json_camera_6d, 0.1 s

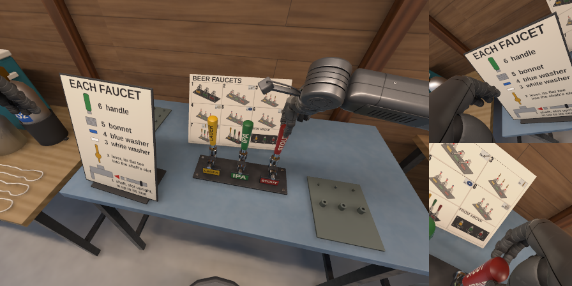R 210 -42 543, 0 70 71, 27 -69 68, 25, tips 15 27 124, 24 67 125, 6 66 125, -10 43 56, -22 41 51. L -323 -21 293, 0 70 71, 16 70 -69, 96, tips 15 12 123, 21 -106 124, 4 -106 125, -13 -107 122, -28 -104 102. Base. Head -9 45. Camera 618, 0 -70 -71
{"right": {"position": [0.210, -0.042, 0.543], "rotation": [-0.964, -0.192, 0.186, 0.267, -0.686, 0.677], "gripper": 0.025, "thumb": [0.015, 0.027, 0.124], "index": [0.024, 0.067, 0.125], "middle": [0.006, 0.066, 0.125], "ring": [-0.010, 0.043, 0.056], "little": [-0.022, 0.041, 0.051]}, "left": {"position": [-0.323, -0.021, 0.293], "rotation": [0.987, -0.119, 0.112, 0.163, 0.705, -0.690], "gripper": 0.096, "thumb": [0.015, 0.012, 0.123], "index": [0.021, -0.106, 0.124], "middle": [0.004, -0.106, 0.125], "ring": [-0.013, -0.107, 0.122], "little": [-0.028, -0.104, 0.102]}, "base": [0.000, 0.000, 0.000], "head": [-0.163, 0.794]}

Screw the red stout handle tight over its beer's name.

{"right": {"position": [0.210, -0.042, 0.543], "rotation": [-0.972, -0.167, 0.162, 0.233, -0.692, 0.683], "gripper": 0.010, "thumb": [0.015, 0.031, 0.123], "index": [0.023, 0.064, 0.125], "middle": [0.006, 0.064, 0.124], "ring": [-0.010, 0.043, 0.056], "little": [-0.021, 0.041, 0.052]}, "left": {"position": [-0.323, -0.021, 0.293], "rotation": [0.987, -0.119, 0.112, 0.164, 0.704, -0.691], "gripper": 0.096, "thumb": [0.015, 0.012, 0.123], "index": [0.021, -0.106, 0.124], "middle": [0.004, -0.106, 0.125], "ring": [-0.013, -0.107, 0.122], "little": [-0.028, -0.104, 0.102]}, "base": [0.000, 0.000, 0.000], "head": [-0.164, 0.794]}
